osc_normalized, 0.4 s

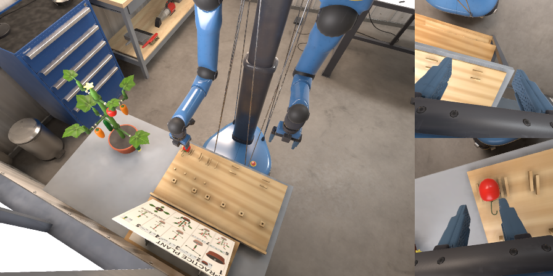R 385 -249 97, -13 -5 -99, 16 98 -7, 46. L 274 216 225, 0 0 -100, 0 100 0, 94. Base. Camera 859 90 1158, -45 -19 -87, -36 93 -2

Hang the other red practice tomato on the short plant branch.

[-0.034, 0.050, -0.116, 0.093, 0.063, 0.077, 0.02, 0.000, 0.000, 0.000, 0.000, 0.000, 0.000, -1.00, 0.000, 0.000, 0.000]
